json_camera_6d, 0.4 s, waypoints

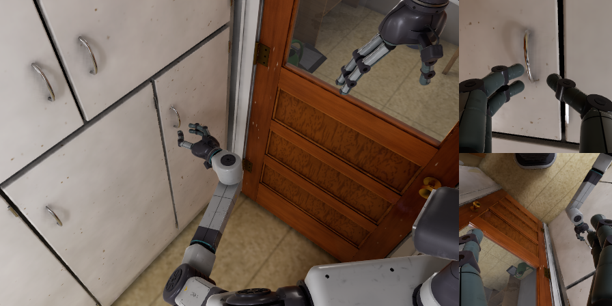R 270 -126 651, -3 58 81, -99 7 -9, 126, tips 0 -75 146, 12 74 147, -12 74 147. L -145 -73 1276, -62 -50 60, -79 37 -49, 27, tips 0 22 145, 12 -21 146, -12 -21 146. Camera 1946, 4 -60 -80
{"right": {"position": [0.270, -0.126, 0.651], "rotation": [0.113, 0.810, -0.576, -0.993, 0.075, -0.089], "gripper": 0.126, "thumb": [0.000, -0.075, 0.146], "index": [0.012, 0.074, 0.147], "middle": [-0.012, 0.074, 0.147]}, "left": {"position": [-0.145, -0.073, 1.276], "rotation": [-0.022, 0.779, 0.627, -0.787, 0.373, -0.491], "gripper": 0.027, "thumb": [0.000, 0.022, 0.145], "index": [0.012, -0.021, 0.146], "middle": [-0.012, -0.021, 0.146]}}

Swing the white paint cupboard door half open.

{"right": {"position": [0.270, -0.126, 0.651], "rotation": [0.113, 0.809, -0.576, -0.993, 0.075, -0.089], "gripper": 0.126, "thumb": [0.000, -0.075, 0.146], "index": [0.012, 0.074, 0.147], "middle": [-0.012, 0.074, 0.147]}, "left": {"position": [-0.141, -0.089, 1.298], "rotation": [0.112, 0.728, 0.676, -0.727, 0.524, -0.444], "gripper": 0.027, "thumb": [0.000, 0.022, 0.145], "index": [0.012, -0.021, 0.146], "middle": [-0.012, -0.021, 0.146]}}
